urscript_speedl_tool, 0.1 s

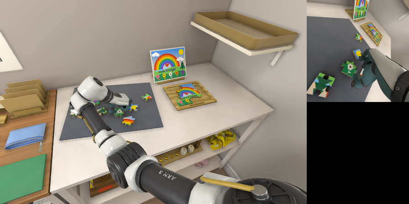R -131 546 513, 1 100 -1, 82 0 57, 30, tips 16 16 107, 16 78 107, 6 44 74, -10 41 65, -22 39 59. Base. Head -35 38. Camera 579, 4 68 73, 100 -5 0

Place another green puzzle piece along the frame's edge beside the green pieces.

speedl(in_tool([0.004, -0.012, 0.021, 0.00, 0.08, -0.03]), a=5)
rq_move(174)
set_thumb([0.000, 0.000, 0.000])
set_index([0.000, 0.000, 0.000])
set_middle([0.000, 0.000, 0.000])
set_ring([0.000, 0.000, 0.000])
set_little([0.000, 0.000, 0.000])
set_base([0.000, 0.000, 0.00])
set_head([0.00, 0.00])
